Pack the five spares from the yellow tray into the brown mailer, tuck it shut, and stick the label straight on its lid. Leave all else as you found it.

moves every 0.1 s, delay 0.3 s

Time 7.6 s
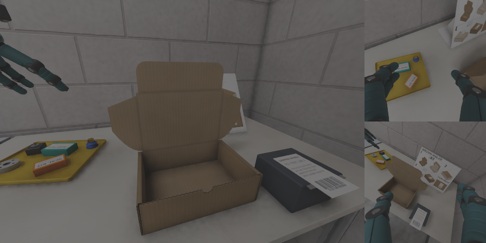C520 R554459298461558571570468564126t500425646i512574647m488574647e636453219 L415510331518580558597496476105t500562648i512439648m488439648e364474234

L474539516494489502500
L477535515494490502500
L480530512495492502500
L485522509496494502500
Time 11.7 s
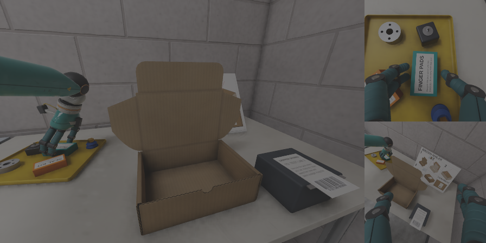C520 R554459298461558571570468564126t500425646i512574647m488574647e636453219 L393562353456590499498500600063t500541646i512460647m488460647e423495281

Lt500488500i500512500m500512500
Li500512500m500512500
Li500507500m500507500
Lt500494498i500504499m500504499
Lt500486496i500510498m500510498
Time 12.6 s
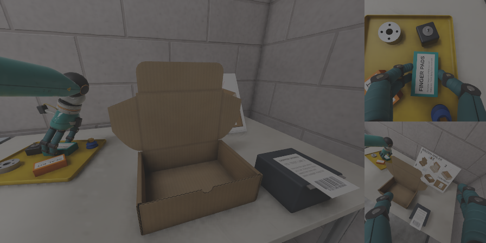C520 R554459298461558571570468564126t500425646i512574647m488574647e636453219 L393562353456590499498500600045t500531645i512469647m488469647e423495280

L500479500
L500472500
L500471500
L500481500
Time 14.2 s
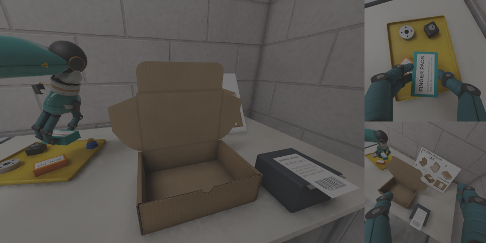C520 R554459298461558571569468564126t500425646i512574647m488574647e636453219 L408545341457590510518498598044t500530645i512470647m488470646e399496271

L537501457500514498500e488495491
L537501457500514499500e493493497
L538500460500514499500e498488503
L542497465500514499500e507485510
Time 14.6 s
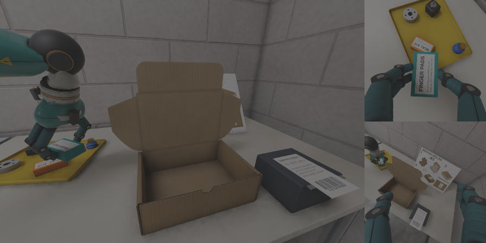C520 R554459298461558572570468564126t500425646i512574647m488574647e636453219 L424546324461590521539496592044t500530645i512470647m488470646e390494265

L546494471500514500500e516484517
L549490479500514500500e526481524
L551487488499513500500e533479527
L551484497499512501500e540476527
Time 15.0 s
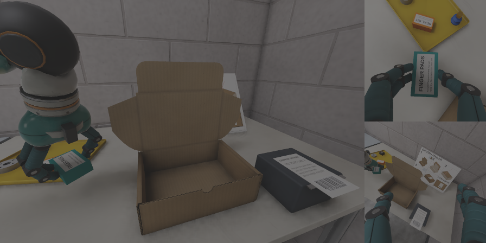C520 R554459298461558571570468564126t500425646i512574647m488574647e636453219 L441545308467590530558494581044t500530645i512470647m488470646e389489266

L551482504499511501500e543476524
L550483509498510501500e545475521
L550486513498510501500e545481517
L549495515499510501500e545493513
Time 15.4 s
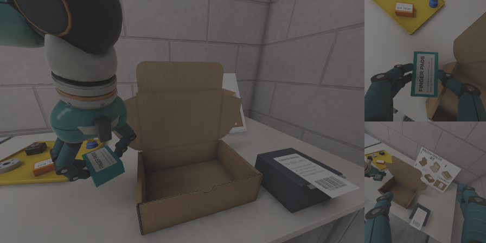C520 R554459298461558572570468564126t500425646i512574647m488574647e636453219 L463539304472589535572495569044t500530645i512470647m488470646e403481276

L548509514499509501500
L540526512499507501500
L530539509500506500500
L518545505
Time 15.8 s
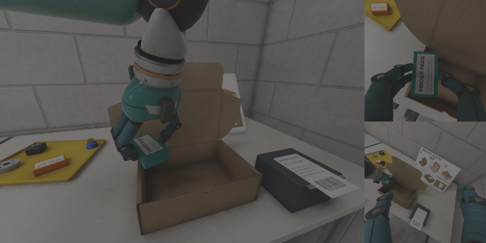C520 R554459298461558572570468564126t500425646i512574647m488574647e636453219 L485535309475590537582499558044t500530645i512470647m488470646e423473284

L509544503501502500500
L504535501
L502525500500501499500
L500515500
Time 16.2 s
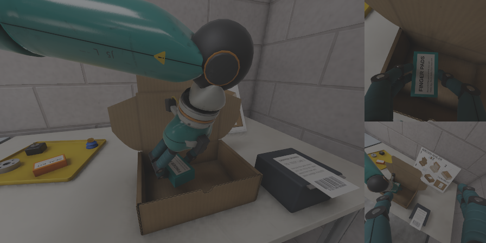C520 R554459298461558571570468564126t500425646i512574647m488574647e636453219 L496552312477590537585500552044t500530645i512470647m488470646e437482285

L500509500
L500506500
hold
hold
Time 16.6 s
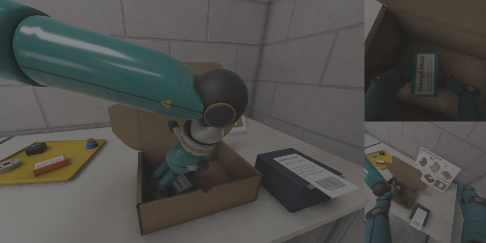C520 R554459298461558571570468564126t500425646i512574647m488574647e636453219 L497561313478590538586500551044t500530645i512470647m488470646e439489284

Lt500485496i500513497m500513497
Lt500495499i500504499m500504499
Lt500501500i500499500m500499500
Lt500502500i500498500m500498500
Lt500503500i500497500m500497500
Lt500504500i500496500m500496500
Lt500506500i500494500m500494500
Lt500504500i500496500m500496500
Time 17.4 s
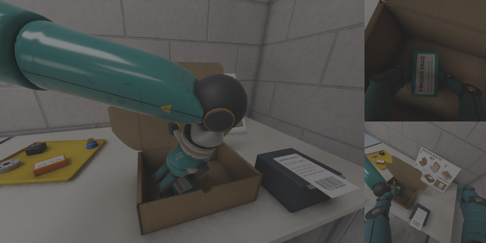C520 R554459298461558571570468564126t500425646i512574647m488574647e636453219 L497562313478590538586500551048t500533645i512468646m488468646e439489284

hold
hold
L500497500
L500488500
L499476500
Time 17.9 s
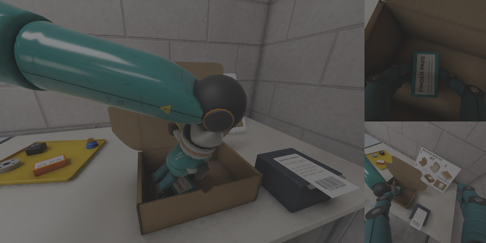C520 R554459298461558571570468564126t500425646i512574647m488574647e636453219 L497563313478590538586500551058t500538645i512463646m488463646e439490284

L496463499500502500500
L491455498500504500500
L482454496500506500500
L472460494499510501500
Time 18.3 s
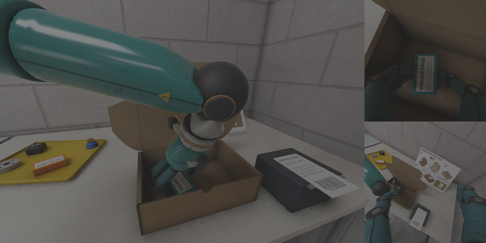C520 R554459298461558571570468564126t500425646i512574647m488574647e636453219 L497557313478590538586499551058t500538645i512463646m488463646e438487284

L461474492499514501500
L454489491499517501500
L451505490499518500500
L450515490499519500500
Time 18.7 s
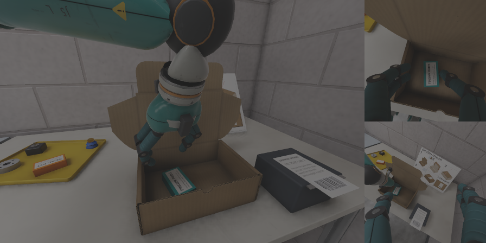C520 R554459298461558571570468564126t500425646i512574647m488574647e636453219 L490539311482590540591500542059t500538645i512463646m488463646e427475284

L451519492499519501500
L451519495499518501500
L452517499499518500500
L453514503499519499500e458489458
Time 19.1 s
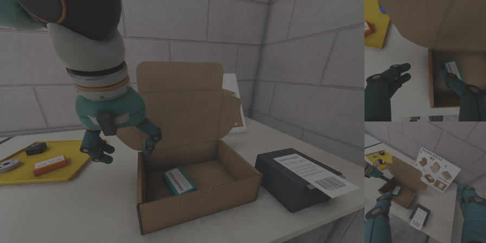C520 R554459298461558571569468564126t500425646i512574647m488574647e636453219 L469539307492590543599500517059t500538645i512463646m488463646e401472276

L454509510499519499500e466485461
L455504518499518499500e475485466
L457499526498518499500
L458492532499519499500
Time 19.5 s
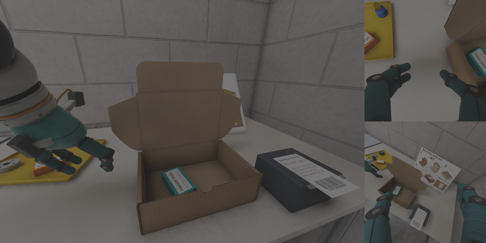C520 R554459298461558571569468564126t500425646i512574647m488574647e636453219 L449546307504590542599501489059t500538645i512463646m488463646e380470259

L456492531499519500500
L453491526500519500500
L451492519500519500500
L450494514501519501500
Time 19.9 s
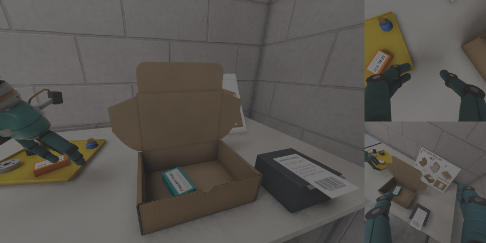C520 R554459298461558572570468564126t500425646i512574647m488574647e636453219 L431546317516591537593499463059t500538645i512463646m488463646e372464247

L454495510501517501500
L461496506501514501500
L472498503501511501500
L482499501500507501500
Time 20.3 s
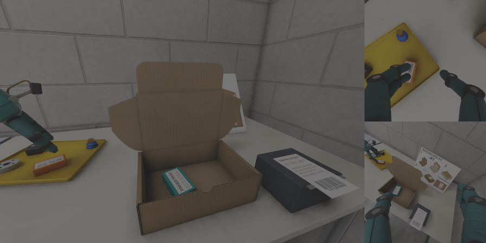C520 R554459298461558571570468564126t500425646i512574647m488574647e636453219 L410542326526591532579499439059t500538645i512463646m488463646e369463243

L492499501500503500500
L498500500500501500500
hold
hold
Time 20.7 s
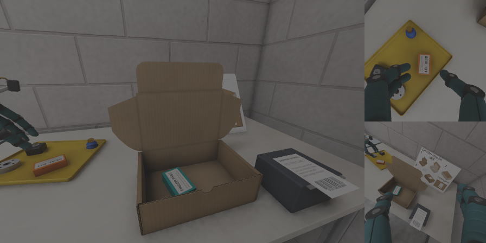C520 R554459298461558571570468564126t500425646i512574647m488574647e636453219 L397541328530591528568500427059t500538645i512463646m488463646e368465241

L504510503
L508520506
L510529508e507512515
L510532509
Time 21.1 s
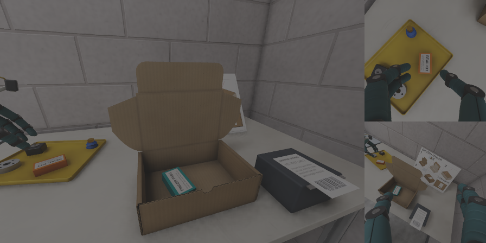C520 R554459298461558571570468564126t500425646i512574647m488574647e636453219 L397541328530591528568500426059t500538645i512463646m488463646e368465241

L508532506
L503528502
L500522500
L500516500
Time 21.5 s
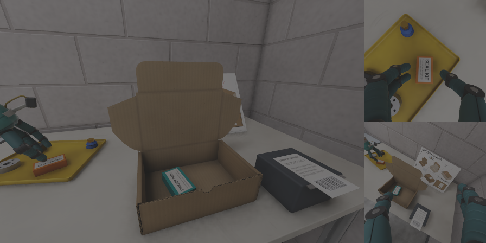C520 R554459298461558571570468564126t500425646i512574647m488574647e636453219 L401554331530591527568500426059t500538645i512463646m488463646e371470247

L500508501
L500503500
hold
hold
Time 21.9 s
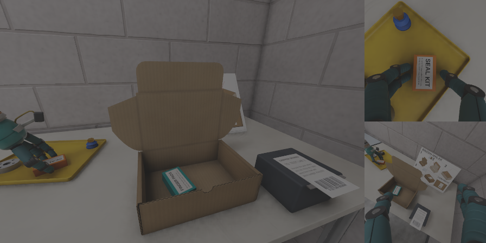C520 R554459298461558571570468564126t500425646i512574647m488574647e636453219 L402562332530591528568500427059t500538645i512463646m488463646e372476249

Lt500496500i500504500m500504500
Lt500488500i500512500m500512500
Lt500488500
Lt500489500i500511500m500512500
Lt500499500i500501500m500503500
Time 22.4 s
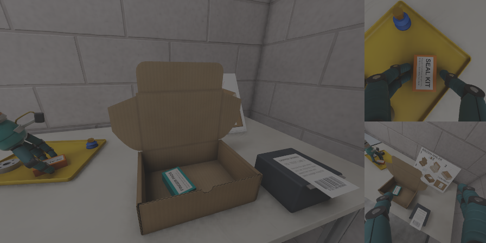C520 R554459298461558571570468564126t500425646i512574647m488574647e636453219 L401562332530591528568500427056t500537645i512464646m488463646e372476249

Lt500492498i500507498m500503499
Lt500484494i500513496m500510497
Lt500478492i500518495m500515496
L501499499i500518495
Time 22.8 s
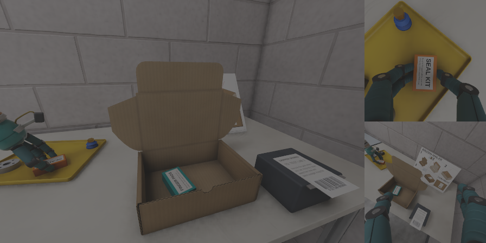C520 R554459298461558571570468564126t500425646i512574647m488574647e636453219 L401562332530591528568501427042t500530646i512470647m488470647e372476249

L501490499t500480493i500520494m500516496
L500479500
L500471501
L500470501
